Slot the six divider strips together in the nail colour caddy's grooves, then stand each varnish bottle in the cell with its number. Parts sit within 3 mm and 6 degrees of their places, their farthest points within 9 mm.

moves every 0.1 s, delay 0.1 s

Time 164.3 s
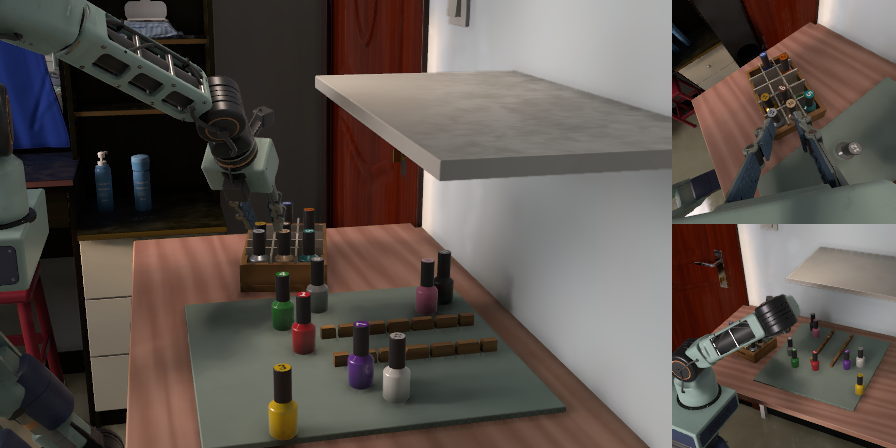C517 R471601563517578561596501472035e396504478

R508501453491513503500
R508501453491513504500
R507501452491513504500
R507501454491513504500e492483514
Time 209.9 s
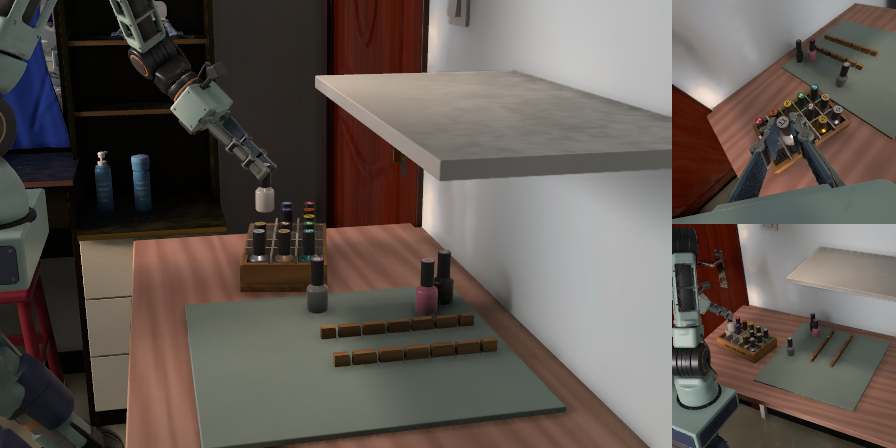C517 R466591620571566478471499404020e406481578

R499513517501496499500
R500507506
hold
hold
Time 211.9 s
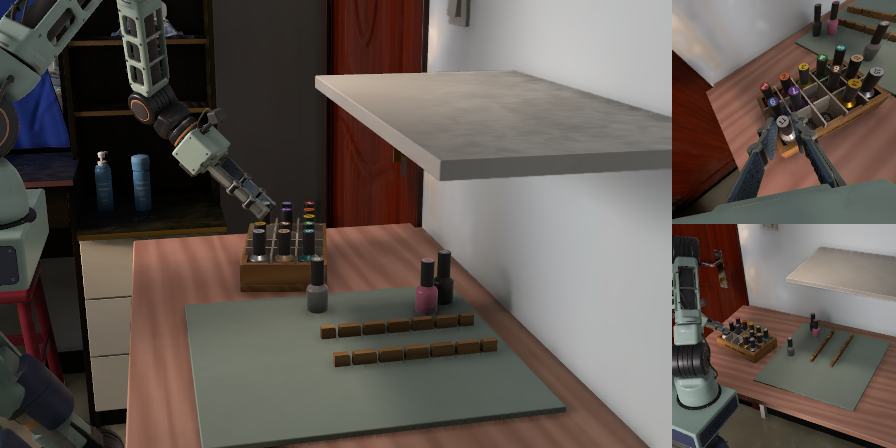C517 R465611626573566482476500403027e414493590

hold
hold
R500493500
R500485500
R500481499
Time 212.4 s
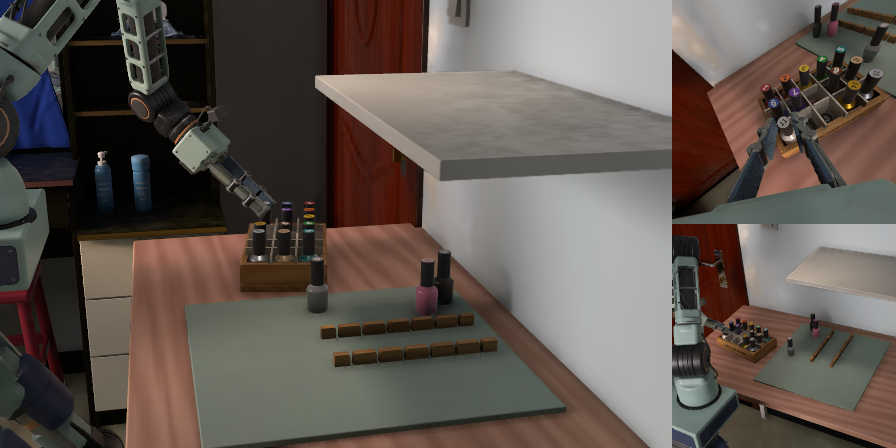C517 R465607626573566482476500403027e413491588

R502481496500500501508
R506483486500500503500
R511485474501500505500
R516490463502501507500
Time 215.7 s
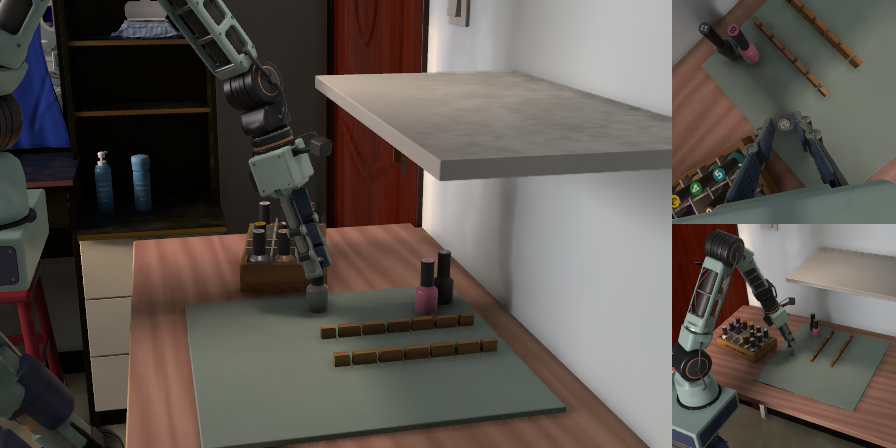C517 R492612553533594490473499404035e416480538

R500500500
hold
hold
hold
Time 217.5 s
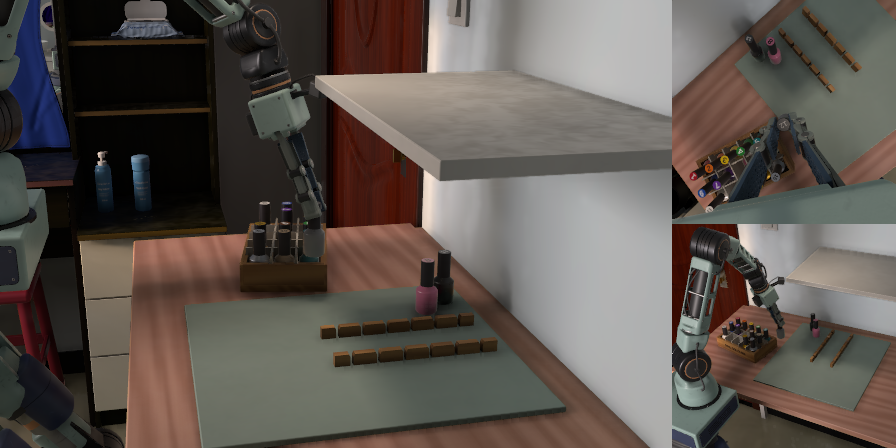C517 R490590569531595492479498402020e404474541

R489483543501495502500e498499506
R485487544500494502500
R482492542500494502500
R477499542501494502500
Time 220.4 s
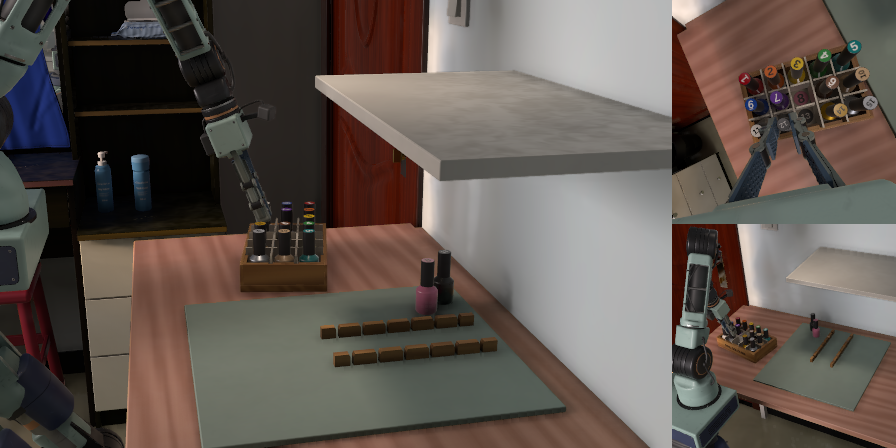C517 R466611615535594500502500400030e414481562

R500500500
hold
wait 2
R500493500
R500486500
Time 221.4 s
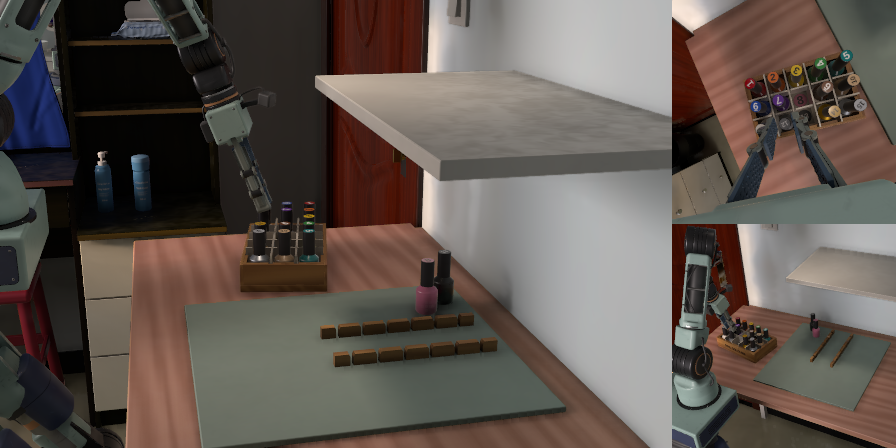C517 R468602613536593500501500400035e410478558

R530495472500506497500
R536497467499507497500
R539498465499508496500
R539500464500509495500
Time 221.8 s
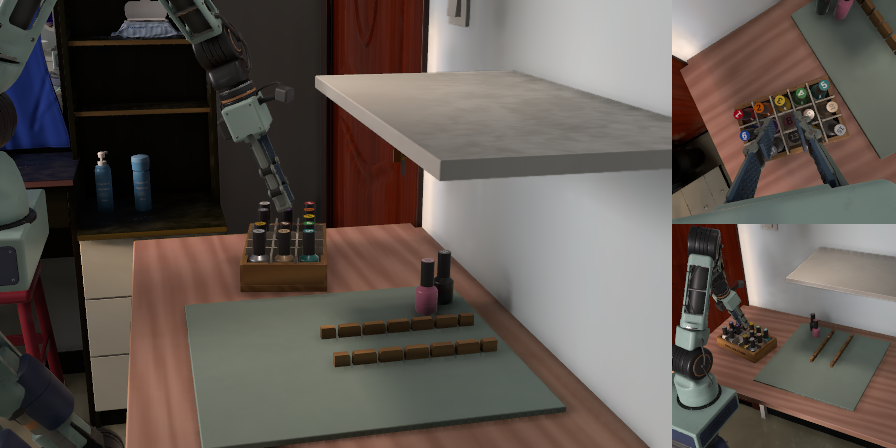C517 R481601602539592496492499400035e412478554

R538501464500509495500
R538501464499509495500
R538501465498509495500e514508494
R538502464498509495500
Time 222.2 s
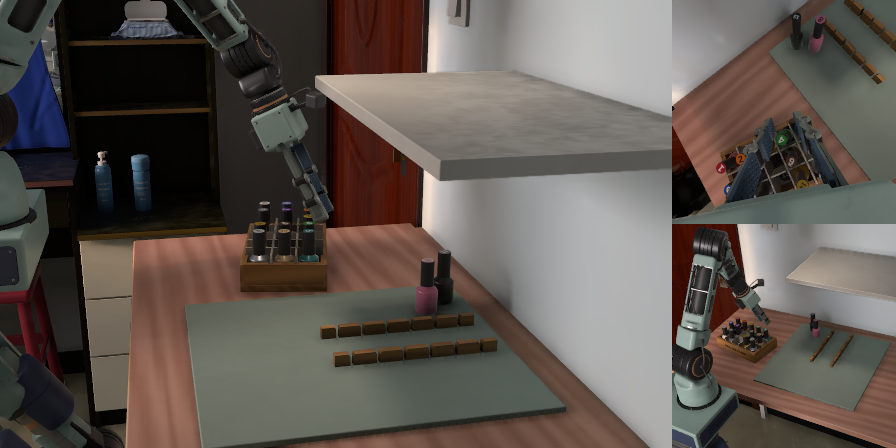C517 R497601586544589490479499402035e417481551

R539501463498509495500
R539500465499509495500
R538499465499508495500
R538499464498508495500
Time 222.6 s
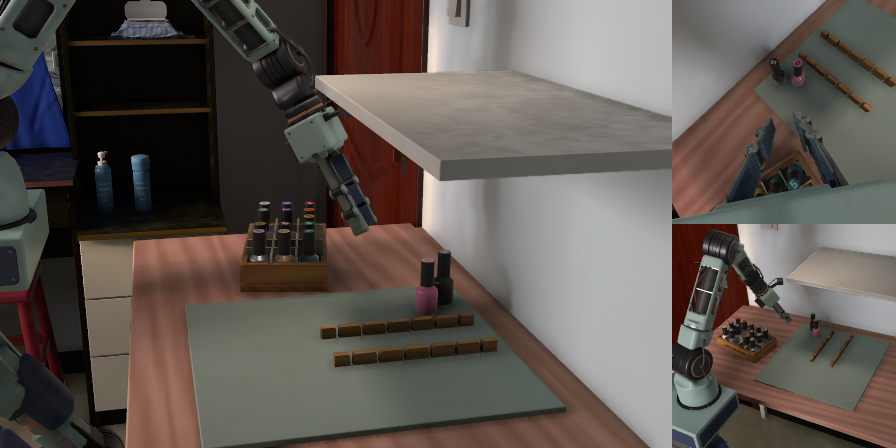C517 R516601568548586481465499406035e424486549

R536499466498508495500
R533500470498507496500
R524502478498505497500e513511496
R514505487
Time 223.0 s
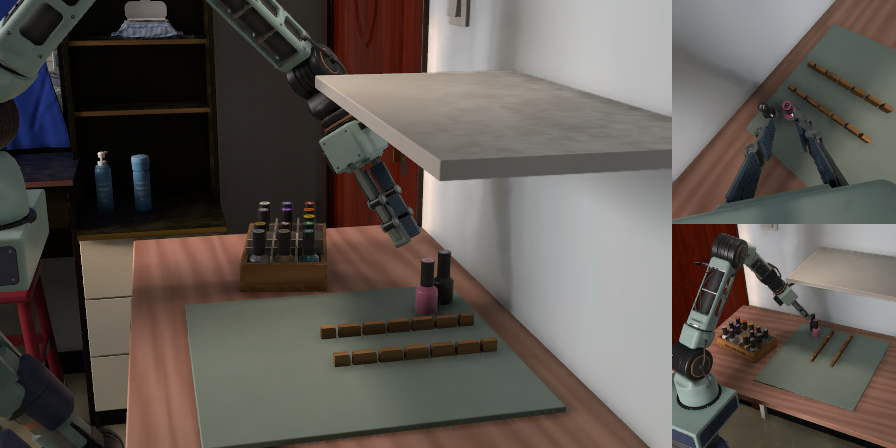C517 R529601556550583474456499410035e431491547

R506504495500501498500
hold
hold
hold
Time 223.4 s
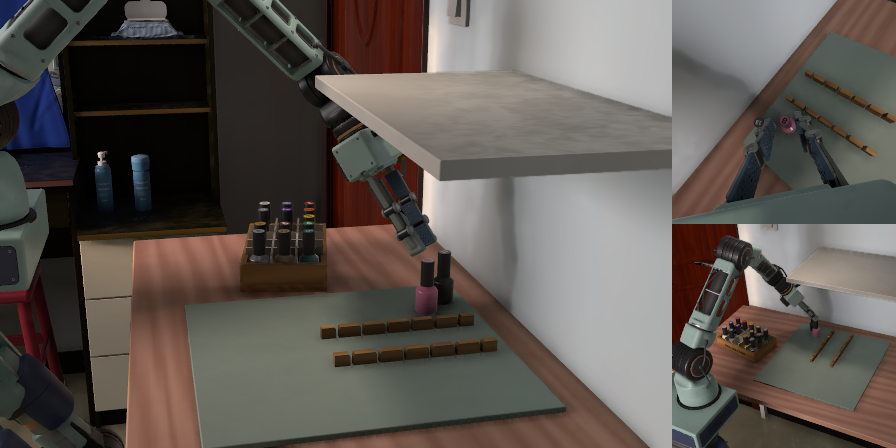C517 R531603554551582473454499411035e432492547

R502507500
R504514499
R506519497
R506518497
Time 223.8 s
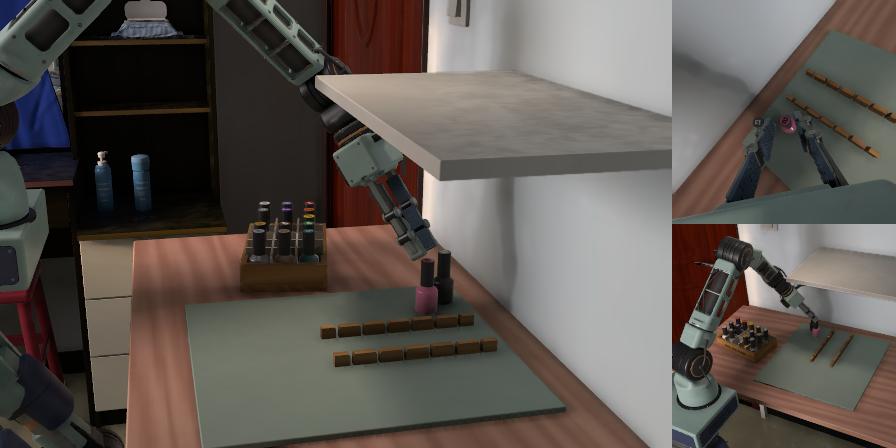C517 R533607553551582473454499411035e435495548

R504514499
R502509499
R501504498
hold
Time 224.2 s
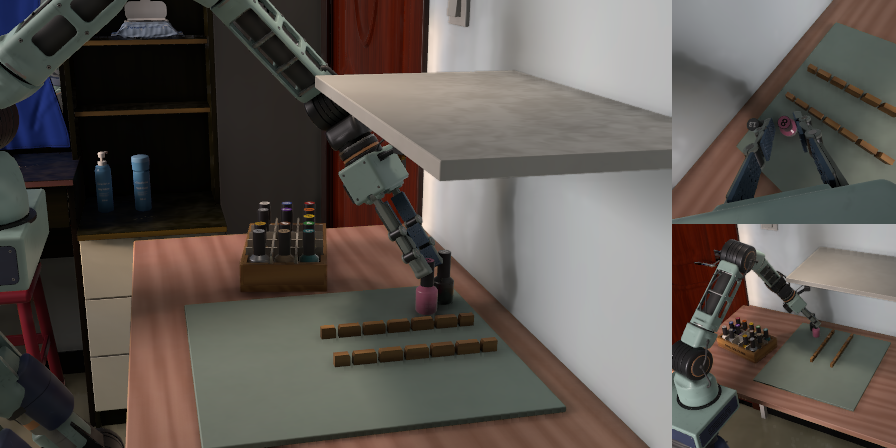C517 R534612552551582473454499411035e437498548

hold
R500500500499500500480
hold
R500500501
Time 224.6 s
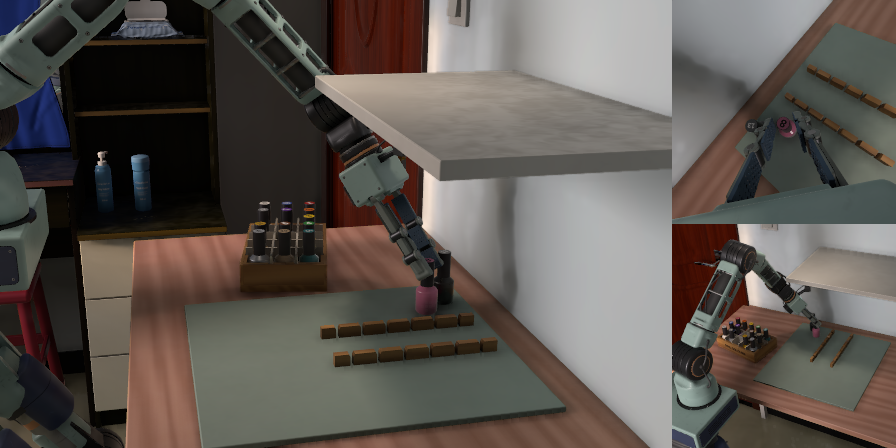C517 R534612552551581473454499411024e437498549

hold
hold
hold
R500500500500500500492
hold
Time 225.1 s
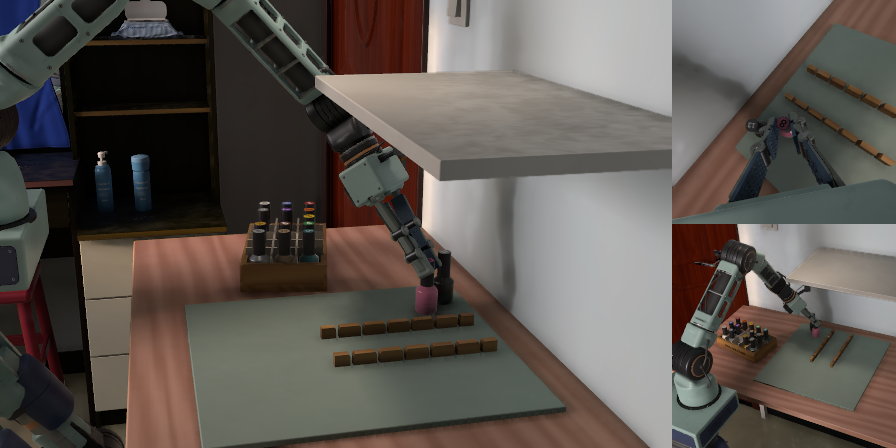C517 R534612552551581472454499411020e437498549

hold
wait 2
R500493500
R500486500
R499481501
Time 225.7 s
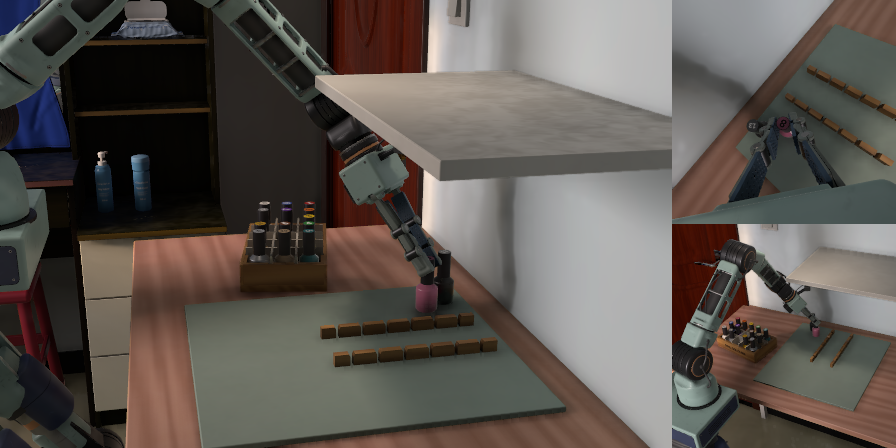C517 R534609553551581472454499411020e436496548

R496481503500499499500
R487481510498497496500e483483505
R477482519497496493500
R471482525496495492500
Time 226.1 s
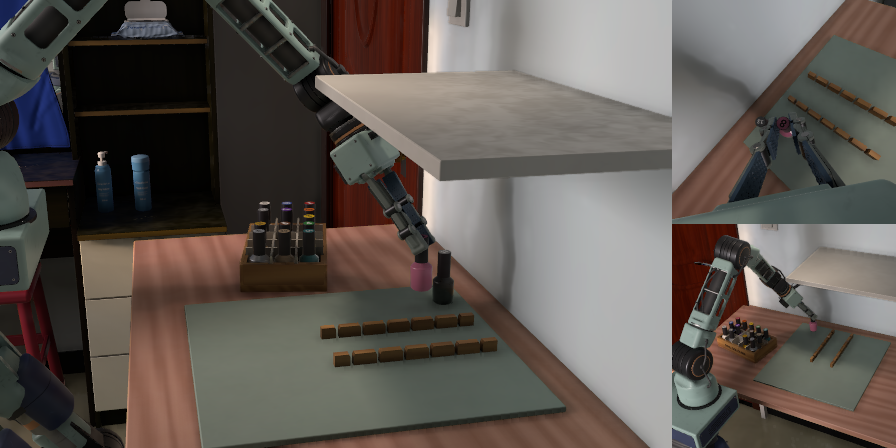C517 R527600558559576473459500409020e428489551

R467482528496493493500
R466481528497492494500
R466480528499492496500
R466481529500492499500
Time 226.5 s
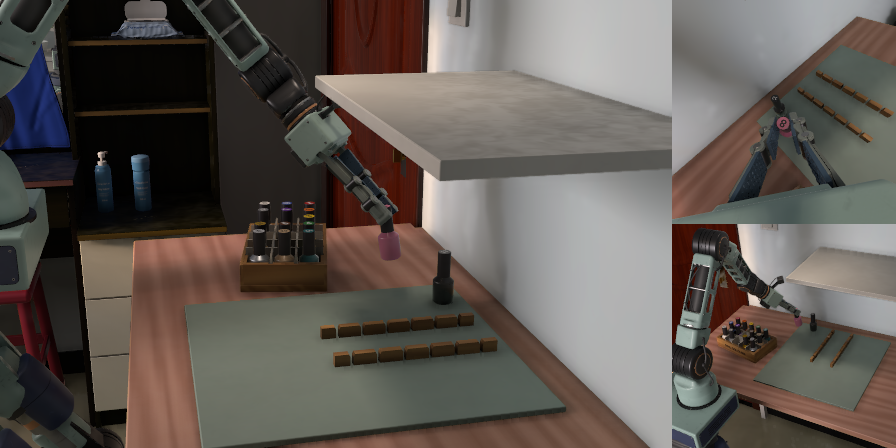C517 R512592571568570479470500404020e414480557

R466482530500492501500
R465485532500493503500
R464488532501494505500
R463492534501495507500
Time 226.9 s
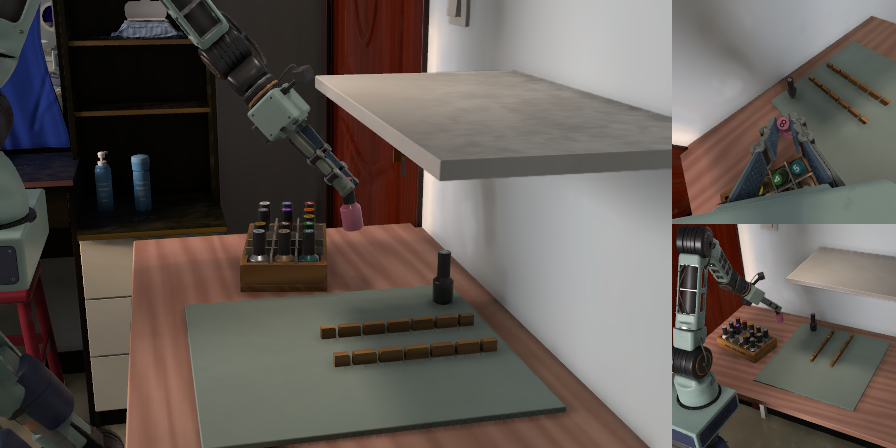C517 R499586583567573485480499402020e402474557

R464494534501495508500
R464498535502495509500
R465501534502494509500
R471505528501493507500
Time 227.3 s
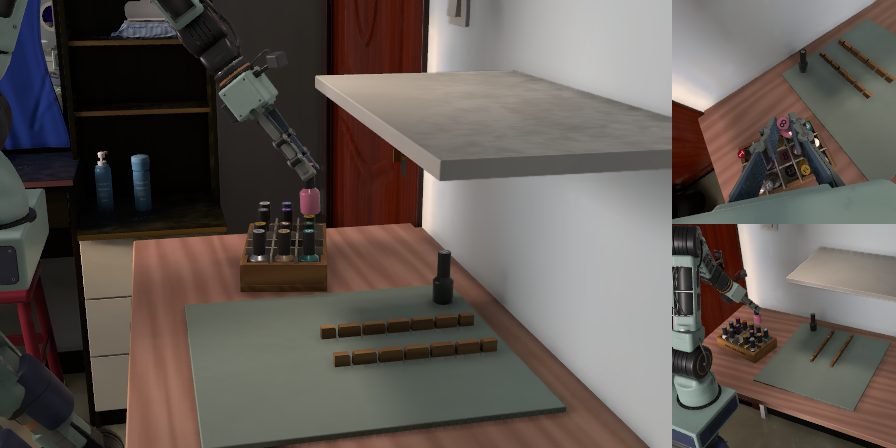C517 R483585597559580492487499401020e395471557

R477509523500492505500
R487516514500492501500
R493522508500492499500
R497522503501494499500
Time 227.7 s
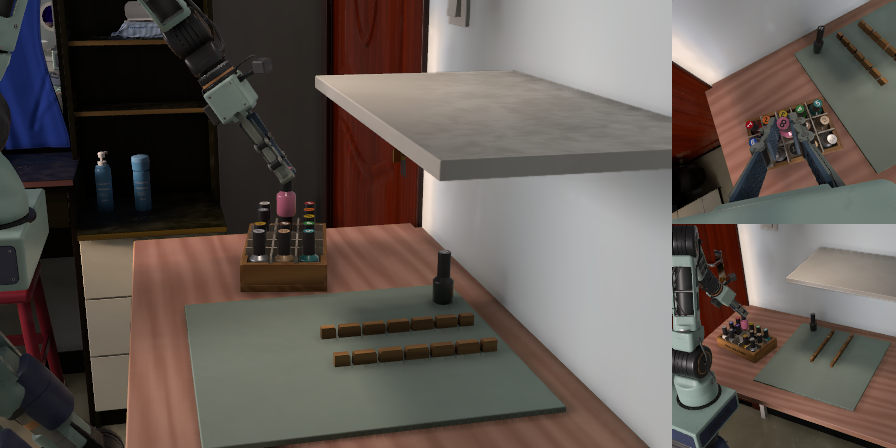C517 R477592604557582498499498400020e396472559

R499516501
R500509500500499500500
hold
hold
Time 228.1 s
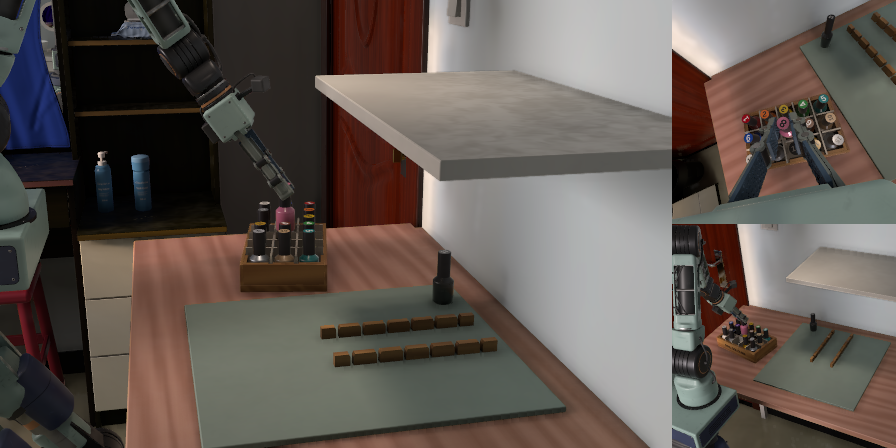C517 R477596605558582500502499400020e399473560

hold
hold
R500503500
R499508500e508503500
R499516500
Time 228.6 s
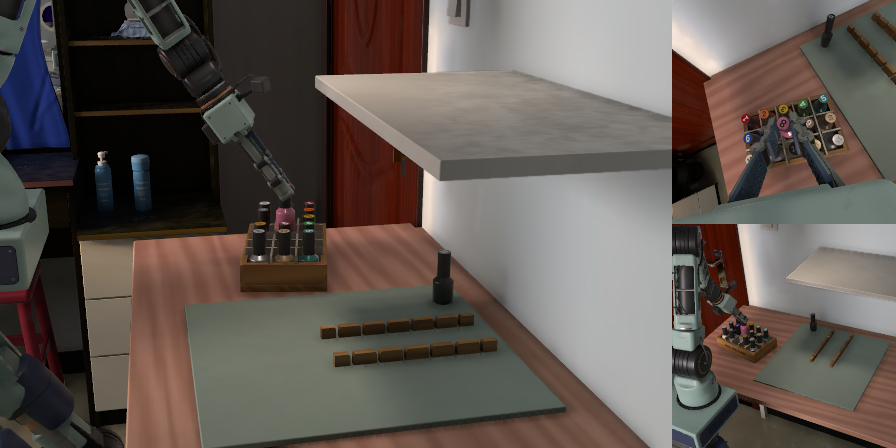C517 R476598605558582500502499400020e400474561

R500521499
R500522500
R500520500
R499516500
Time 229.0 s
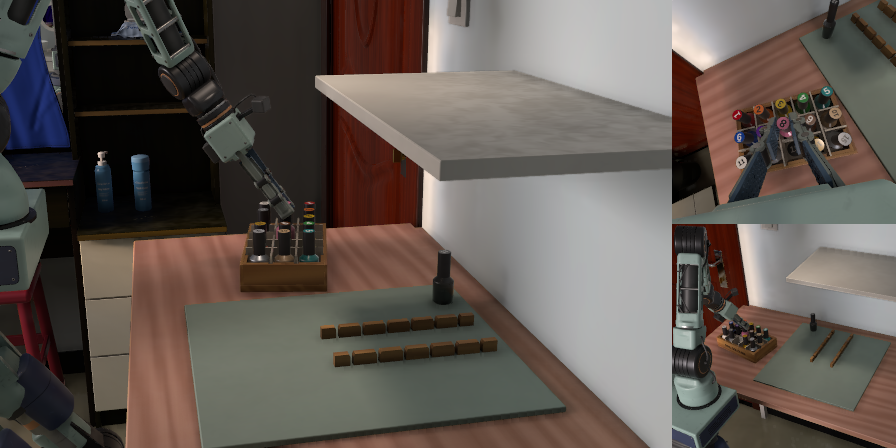C517 R477608605558582500502499400020e407478564

R499512500
R500507500
R500504500500500500510
R500502500500500500507
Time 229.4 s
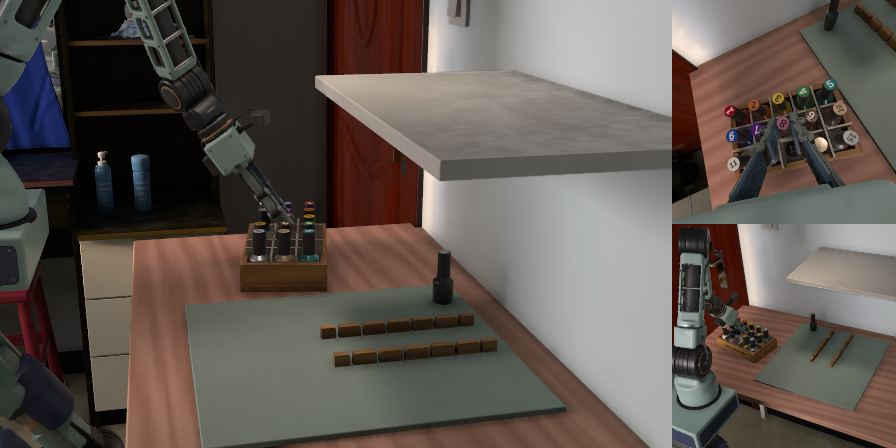C517 R476611605558582500502499400024e410479566

hold
hold
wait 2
R500493500
R500485500
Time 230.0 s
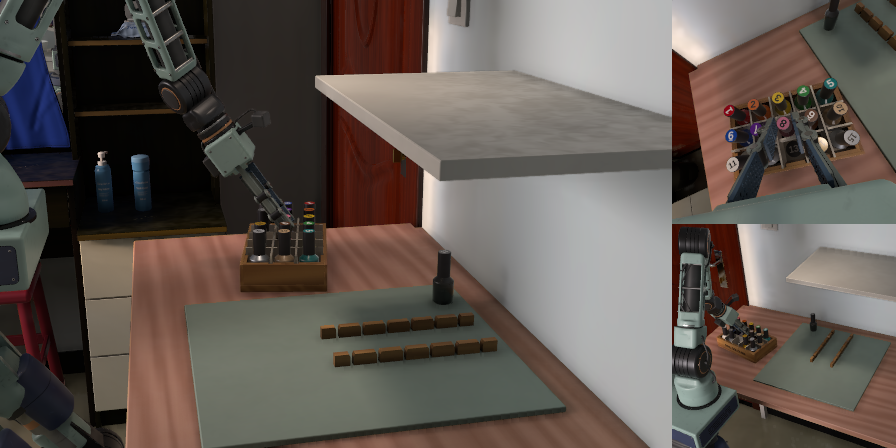C517 R477610605558582500502499400027e410479565

R501481499
R504482498500501500508
R513486492500504501500
R523490486500507503500
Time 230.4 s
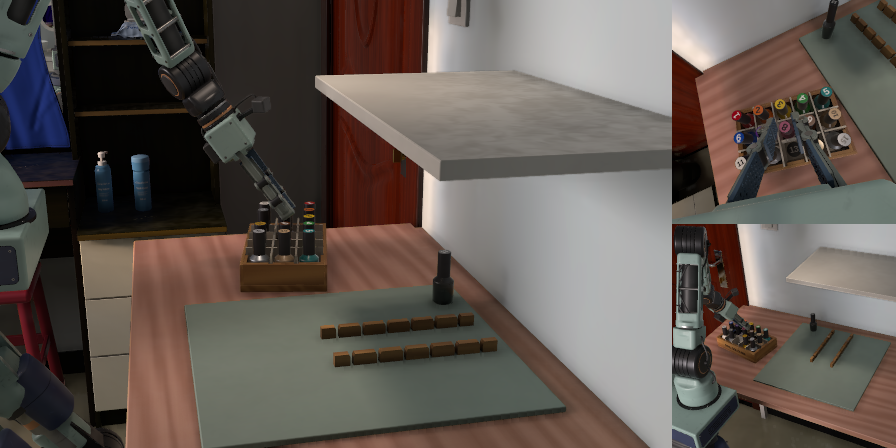C517 R478603604558582500501499400031e405476562

R534494479500509504500
R542496474501511505500
R544498472501512505500
R543499472501512505500
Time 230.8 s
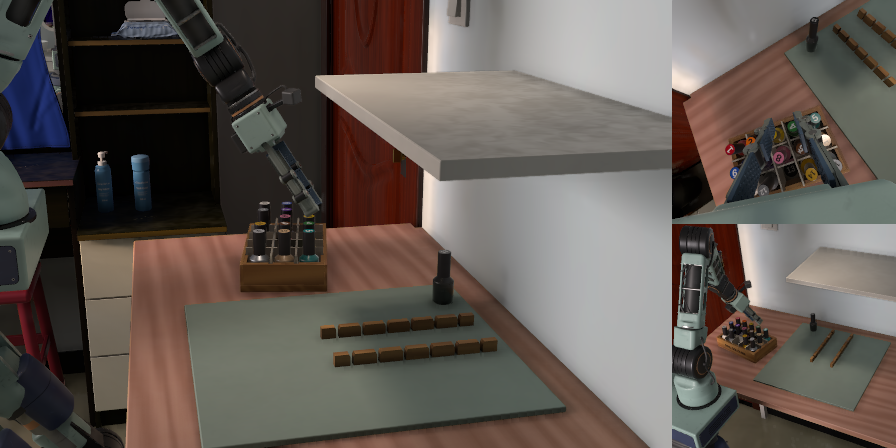C517 R495600593550586491484499401035e413479558

R544499472501512505500
R543500472501512505500
R543500472501512504500
R544500472502512504500e531524486
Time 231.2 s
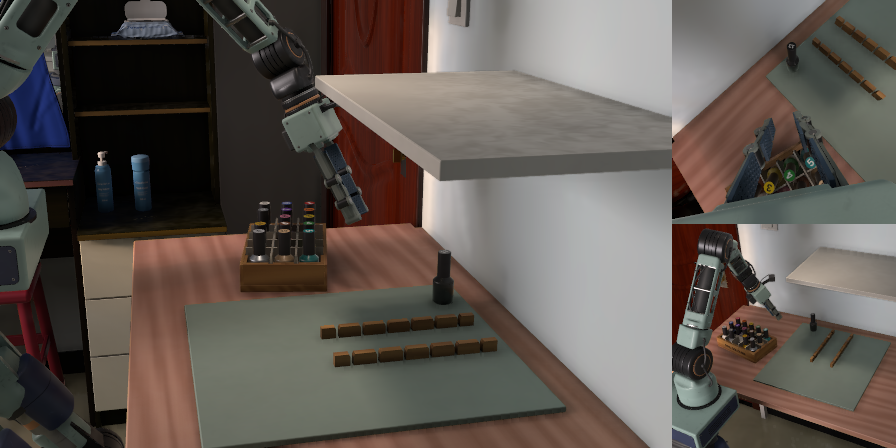C517 R512600582542590485468499405035e426487553

R544500472502512504500
R544500472502512504500
R541502475502510503500
R539503476502509502500
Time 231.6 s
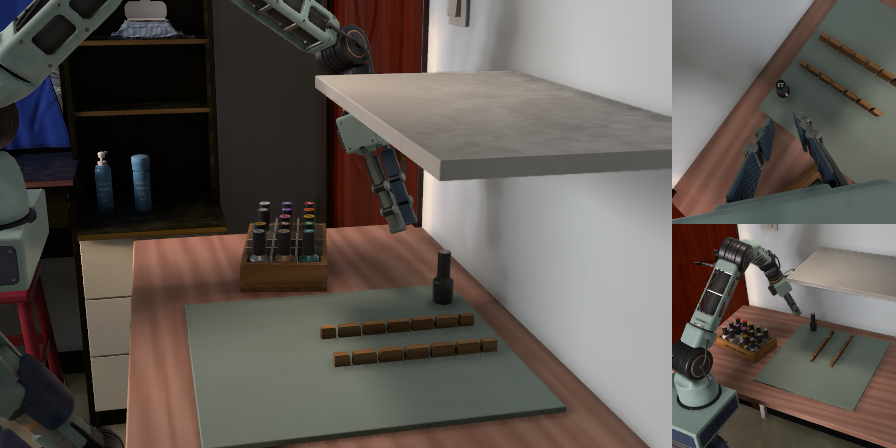C517 R531600570532593481451499413035e439500548

R528505483501507501500
R516507490500504500500
R507505496
hold
